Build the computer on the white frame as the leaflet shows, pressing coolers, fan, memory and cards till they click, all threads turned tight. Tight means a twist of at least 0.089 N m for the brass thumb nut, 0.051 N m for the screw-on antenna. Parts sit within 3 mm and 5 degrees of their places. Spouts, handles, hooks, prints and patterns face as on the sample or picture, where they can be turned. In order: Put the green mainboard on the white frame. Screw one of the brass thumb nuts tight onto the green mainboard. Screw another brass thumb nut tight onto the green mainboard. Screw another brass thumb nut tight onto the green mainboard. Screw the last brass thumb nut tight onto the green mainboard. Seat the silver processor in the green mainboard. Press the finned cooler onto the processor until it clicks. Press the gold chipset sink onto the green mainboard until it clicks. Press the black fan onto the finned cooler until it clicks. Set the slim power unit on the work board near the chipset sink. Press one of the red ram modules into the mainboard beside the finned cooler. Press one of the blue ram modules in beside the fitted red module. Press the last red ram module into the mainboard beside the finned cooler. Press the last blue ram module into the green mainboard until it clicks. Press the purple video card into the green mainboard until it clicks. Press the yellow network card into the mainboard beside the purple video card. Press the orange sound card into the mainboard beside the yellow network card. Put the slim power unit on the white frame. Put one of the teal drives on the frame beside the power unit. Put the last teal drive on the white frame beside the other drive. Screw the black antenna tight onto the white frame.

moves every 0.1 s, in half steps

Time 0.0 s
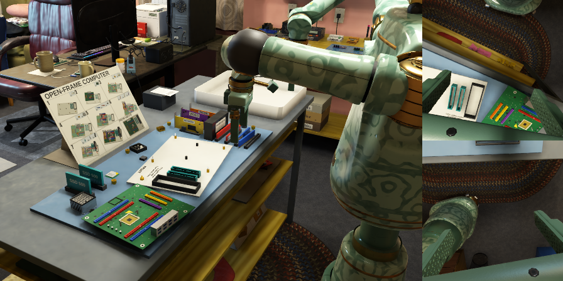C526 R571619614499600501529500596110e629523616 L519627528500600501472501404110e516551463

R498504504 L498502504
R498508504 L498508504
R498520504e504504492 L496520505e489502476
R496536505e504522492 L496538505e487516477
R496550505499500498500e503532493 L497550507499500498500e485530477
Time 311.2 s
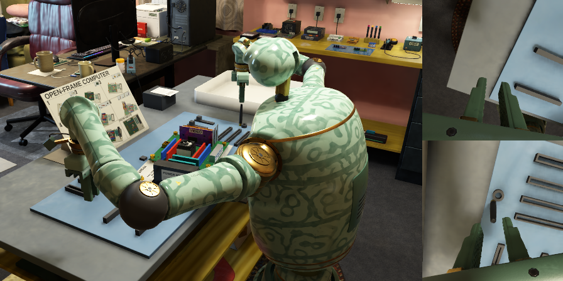C526 R532658677500600500498500400028e596619657 L426647473501600500532500595019e464616421

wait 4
R495504503
hold
hold
hold
R498512501499500503500
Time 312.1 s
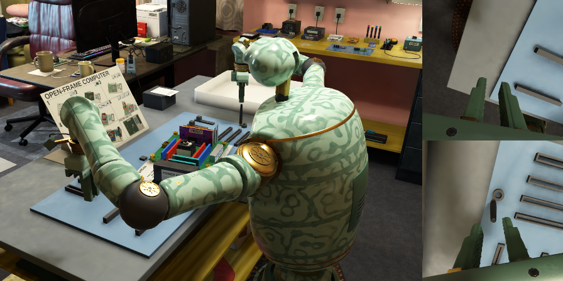C526 R532658677500600500498500400028e595619657 L426647473501600499532500595019e464616421

R497522499
R497534499
R497542502
R497548502
R497552502
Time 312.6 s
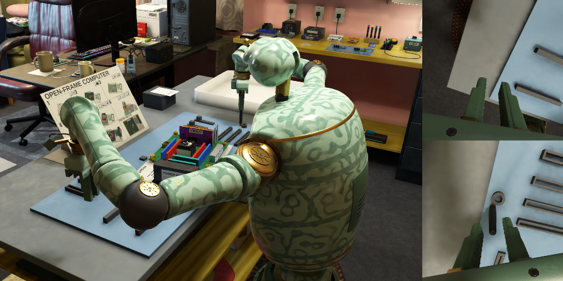C526 R532668677499600500498500400028e597622657 L426647473501600499532500595019e464616421

R498544501
R498532501
R498518501
hold
R497504502
R497504502500500500472
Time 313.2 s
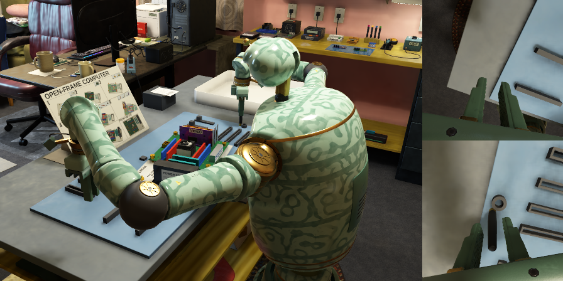C526 R532673677499600500498500400028e598623657 L426647473501600499532500595019e464616421

hold
hold
hold
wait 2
R497478504
R497450502
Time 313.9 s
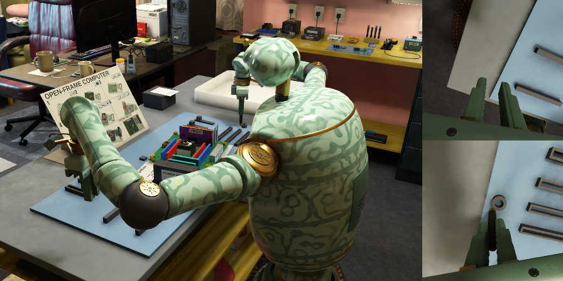C526 R532671677499600500498500400010e598623657 L426647473501600499532500595019e464616421

R497426502
R496412500500498500500
R487398493500494500500e500470496
R477396479500488500500e491458496
R461426455499478498500
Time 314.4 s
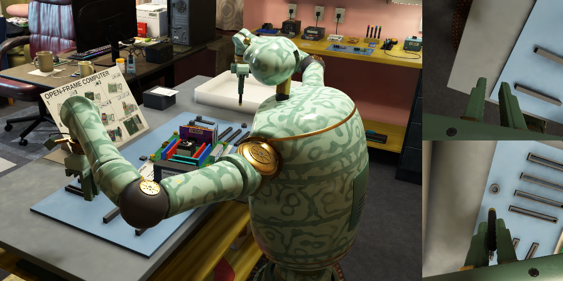C526 R530646675498600500503500400010e594615657 L426646474501600499532500595019e464615421

R446464432499466498500
R431484415499458498500
R425490407500452500500
R422492402500450500500
R421496400498450501500
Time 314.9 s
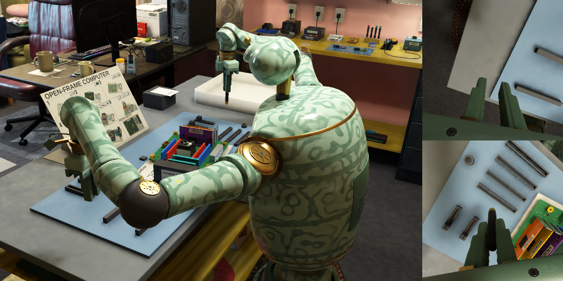C526 R513640652499600501540501408010e579608658 L426647473501600499532500595019e464615421

R421498400498450501500
R421498400498448501500
R420498398498448501500e426470479
R420500398498450501500
R421502400498450501500
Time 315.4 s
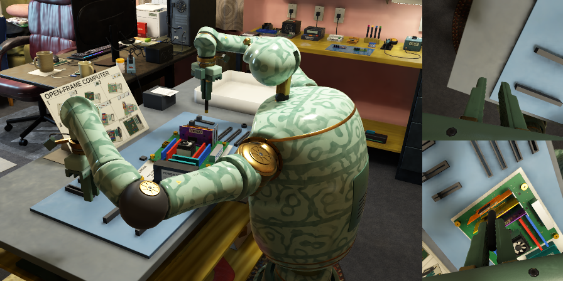C526 R493639625500600500577500436010e555602653 L426647473501600499532500595019e464616421

R421502400498450501500 L497502502
R420504398498450501500
R420504398498450501500
R420506398498450501500
R418508399499448503500
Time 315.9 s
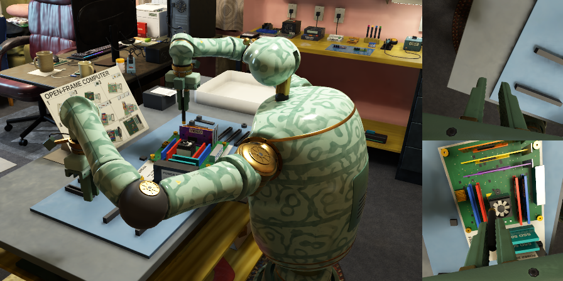C526 R474639598500600500597500476010e530598638 L426647473501600499532500595019e464616421

R418508399499448503500
R418510399498450501500
R418512399498450501500
R418516399499450503500
R425518407499454503500
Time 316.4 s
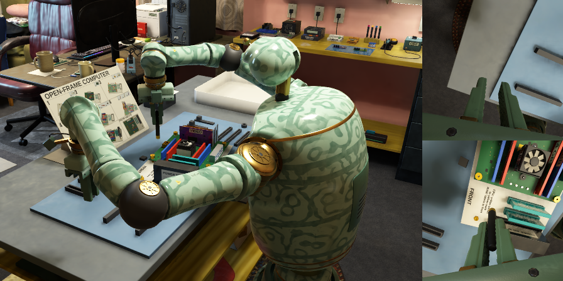C526 R454641572500600500597500522010e511598612 L426647473501600499532500595019e464616421

R433528421499460503500
R450562443499472503500
R467596466498482501500
R481596486
R489576497e496536521
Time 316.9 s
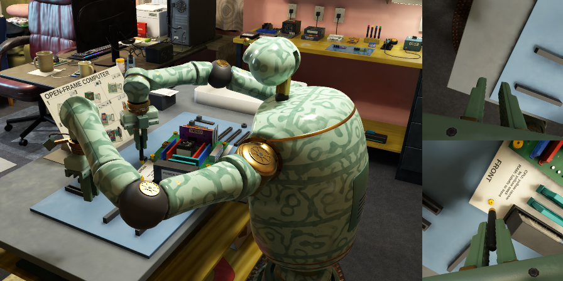C526 R444657558500600500590500544010e502608597 L426647473501600499532500595019e464616421

R494556501
R494542501
R494524501
hold
hold
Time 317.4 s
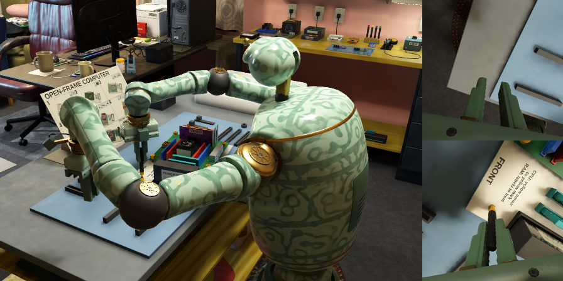C526 R444666558499600499590501544010e501614599 L426647473501600499532500595019e464616421

R494506501
R494510501
R494510501499500498500
R494508501
R496510500
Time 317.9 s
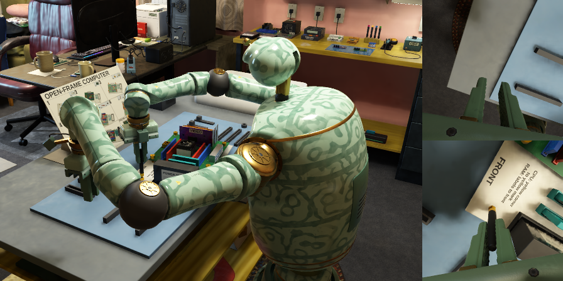C526 R443667558500600499590501544010e501614599 L426647473501600499532500595019e464616421

R496514500
R494516501
R494512501
hold
hold
hold
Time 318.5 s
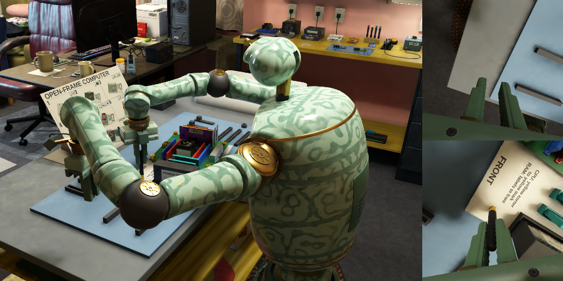C526 R443668558500600499590501544010e501615599 L426647473501600499532500595019e464616421

R497510502500544500500
R497510502502590499500
R497510502501612497500
R497510502501614497500
R497510502501614497500e501510511
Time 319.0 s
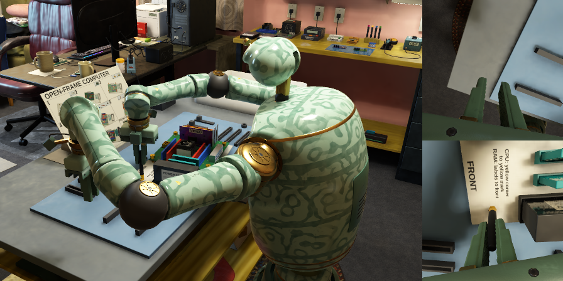C526 R443668558499600499596501474010e501616599 L426647473501600499532500595019e464616421

R497510502499614498500
R498510501499614498500
R498510501499614498500
R498510501499614498500
R500510500499614498500
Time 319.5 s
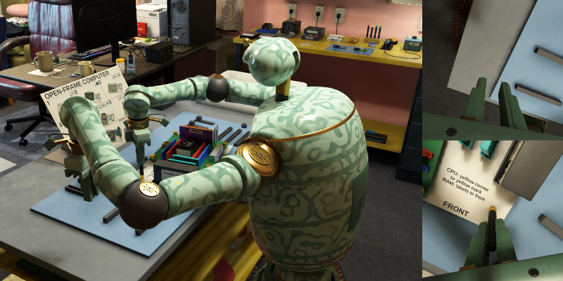C526 R443668558499600499527500404010e501620600 L426647473501600499532500595019e464616421

R500510500498616497500
R500510500498614497500
R499510498498614497500e500516509
R501510497500614496500e501518506
R501510497498614497500
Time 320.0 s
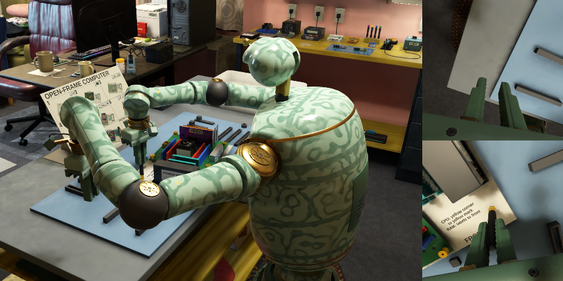C526 R443669558499600500431499427010e500624600 L426647473501600499532500595019e464616421

R501510497498614497500
R500510496498614497500
R498510497498614497500
R498510497498614497500e501504506
R498510497499614498500e499496507
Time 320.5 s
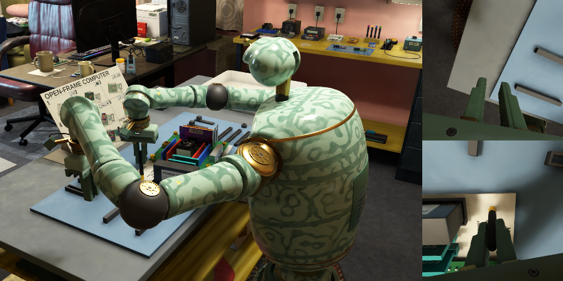C526 R443669559499600499402499522010e500627599 L426646473501600499532500595019e464616421

R498510497499614498500e500494509
R498510497499614498500e499498507
R495510496499612498500
R495510496499604498500
R495510496499568498500
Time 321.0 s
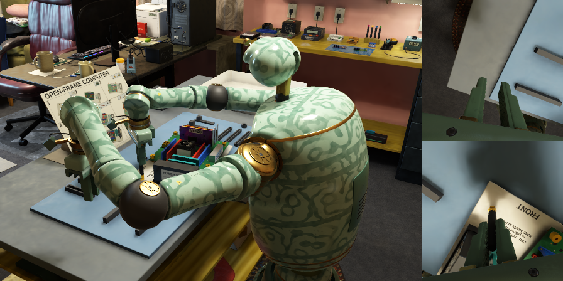C526 R443669558499600500466500594010e500628599 L426646473501600499532500595019e464616421

R496510497497528499500
hold
hold
R495508498499500498510
R495506498499492498500
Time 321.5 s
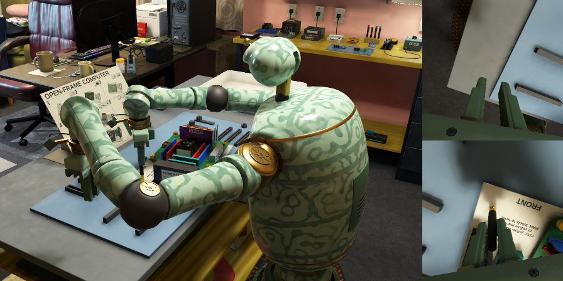C526 R443669558500600500478500598020e500629599 L426647473501600499532500595019e464616421

R493504499499454498500
R493500499497412499500
R496502500498392501500
R496502500498388501500
R496502500500388500500
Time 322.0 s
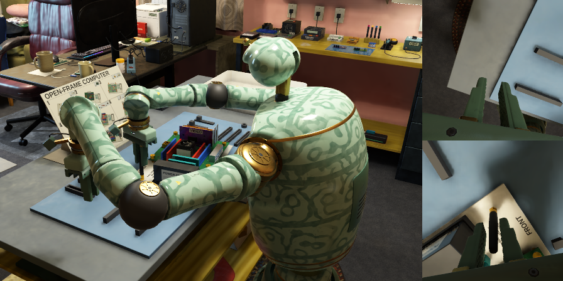C526 R443669558500600499418500558020e500625599 L426646473501600499532500595019e464616421

R494502501500388500500
R494504501500388500500
R494504501500388500500
R496502500498388501500e502484512
R496502500497388499500
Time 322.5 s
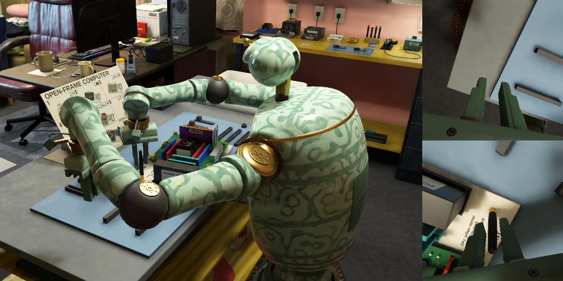C526 R443669558500600499408499460020e501621599 L426647473501600499532500595019e464616421

R495502503500388500500
R494502501500388500500
R496504500500386500500
R496504500498388501500
R494504501498388501500
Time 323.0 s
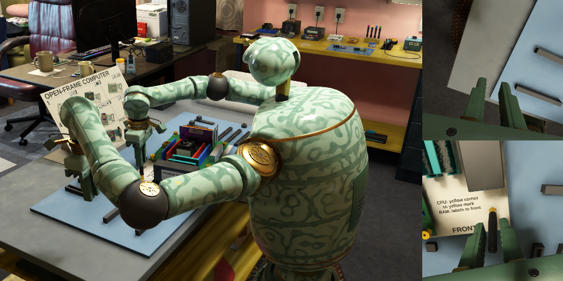C526 R443669558500600499487499401020e501618599 L426647473501600499532500595019e464616421

R494502501500388500500
R496502500500388500500
R496502500500388500500
R494502501497386499500
R494502501499388498500e504488507
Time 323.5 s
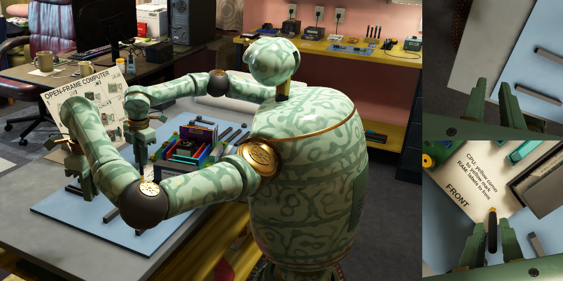C526 R443669558500600499571500430020e501615599 L426647473501600499532500595019e464616421

R496504500500388500500
R496504500498388501500
R494502501498388501500
R494502501500388500500
R496504500500388500500
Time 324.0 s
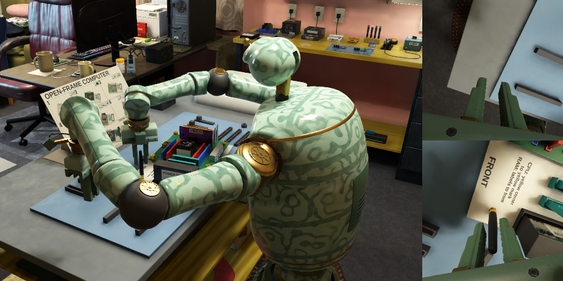C526 R443669558500600499594501535020e501614599 L426647473501600499532500595019e464616421

R496502500500388500500
R494502501500388500500
R496502500499394498500
R496504500499432498500
hold
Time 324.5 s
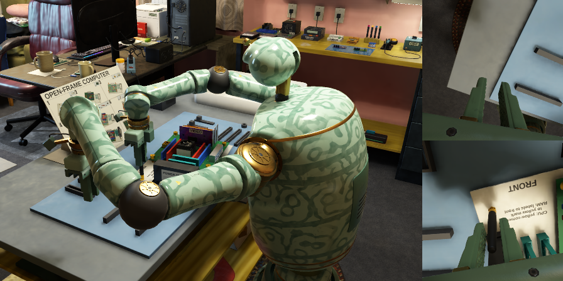C526 R443669558500600499531501595020e502612598 L426647473501600499532500595019e464616421

R494502501500496500500
R494502501500500500488
hold
hold
hold
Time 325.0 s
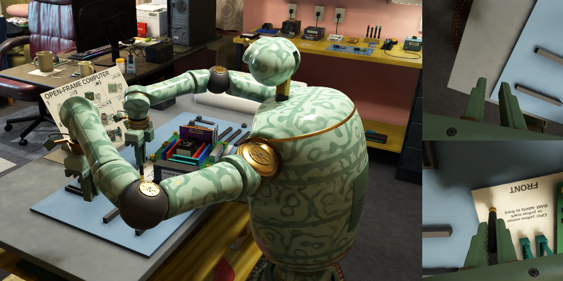C526 R443669558500600499529501596011e501612598 L426647473501600499532500595019e464616421

R494504501500508500500
R496504500500546500500
R496504500500586500500
R494504501502604499500
R494504501501608497500
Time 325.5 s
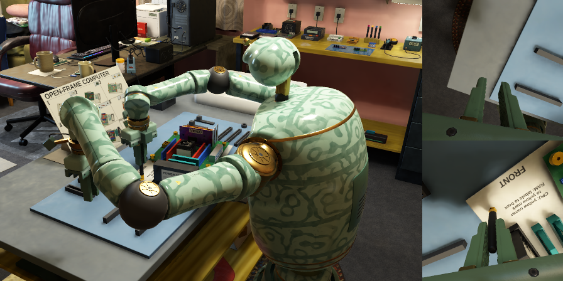C526 R443669558500600499572501569011e501612598 L426647473501600499532500595019e464616421

R496504500499610498500e503498514
R496504500500610500500
R496504500500610500500
R496504500500610500500
R496504500500610500500
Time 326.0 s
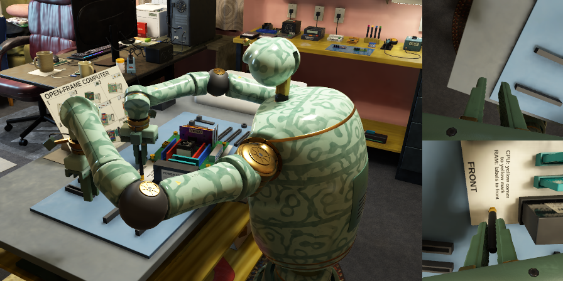C526 R443669558500600499597500476011e501614599 L426647473501600499532500595019e464616421

R496504500501610497500
R496504500499610498500
R496504500500610500500e503500514
R496504500500610500500
R496504500499610498500
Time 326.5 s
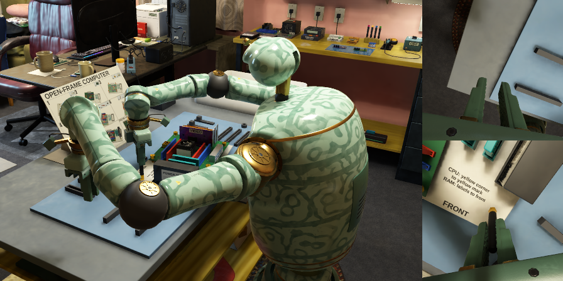C526 R443669558499600499532499405011e501617599 L426647473501600499532500595019e464616421

R496504500499610498500
R496504500501610497500
R496504500501610497500e504506511
R496502500500610500500
R496502500500610500500
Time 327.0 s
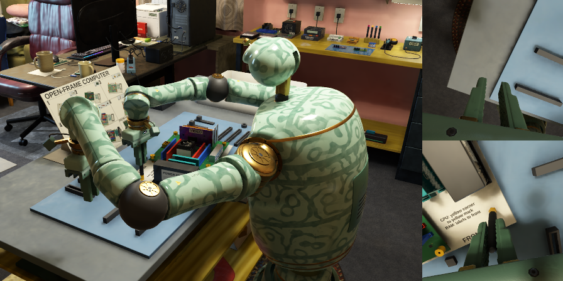C526 R443669558500600499437499422011e501620599 L426647473501600499532500595019e464616421

R496502500500610500500
R496502500499610498500
R496502500499610498500
R496502500499610498500
R496502500500610500500e500512509
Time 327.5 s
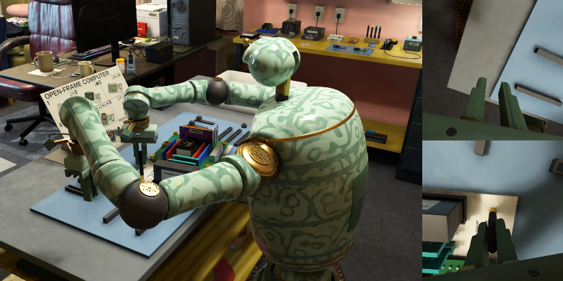C526 R443669558500600499401500512011e501623599 L426647473501600499532500595019e464616421

R496502500502608499500
R496502500499608498500
R496502500499610498500
R496502500499602498500
R497502499500566500500
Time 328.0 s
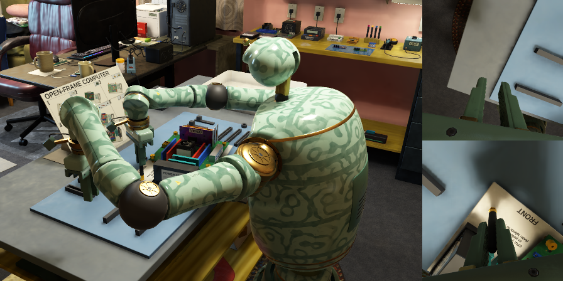C526 R443669558500600499455501589011e500627599 L426647473501600499532500595019e464616421

hold
hold
hold
R496502500499500498509
hold
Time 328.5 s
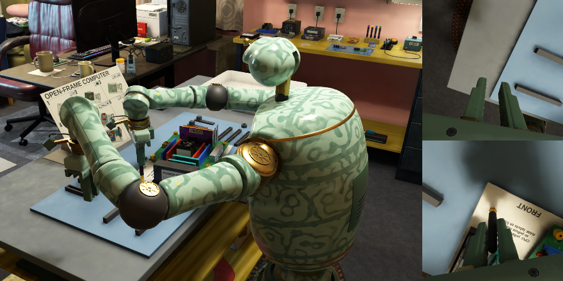C526 R443669558500600499466501594020e500628599 L426647473501600499532500595019e464616421

hold
hold
R496504500500474500500
R496504500500430500500
R496502500500400500500
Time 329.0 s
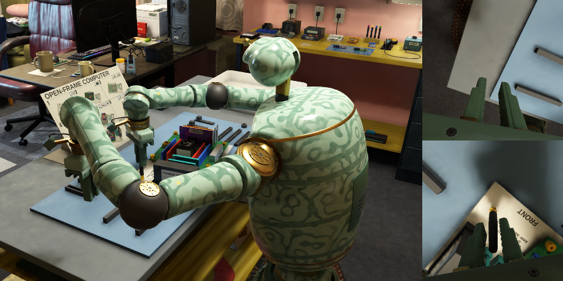C526 R443669558500600499437500578020e500626599 L426647473501600499532500595019e464616421

R496502500500390500500
R496502500500388500500
R494502501498386501500e502482512
R494504501497388499500
R494504501499388498500
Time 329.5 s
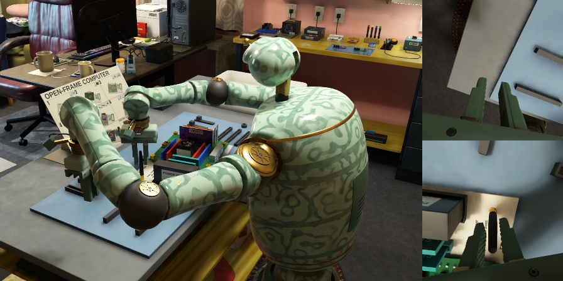C526 R443669558500600499401500487020e500623599 L426647473501600499532500595019e464616421

R496502500500388500500
R496502500500388500500
R494502501498388501500
R494502501498388501500
R496502500498388501500
